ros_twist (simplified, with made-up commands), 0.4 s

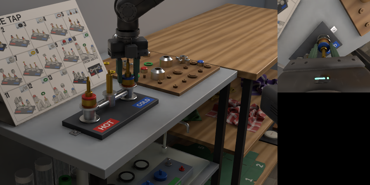R 230 542 82, 0 0 -100, 8 -100 0, 39. Base. Camera -925 768 546, 89 -20 -40, -21 -98 1

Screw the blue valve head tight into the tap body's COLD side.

twist: {linear: {x: 0.000, y: 0.000, z: -0.001}, angular: {x: 0.00, y: 0.00, z: -2.25}}
gripper: {position: 0.000}
cmd_vel: {linear: {x: 0.000, y: 0.000}, angular: {z: 0.000}}
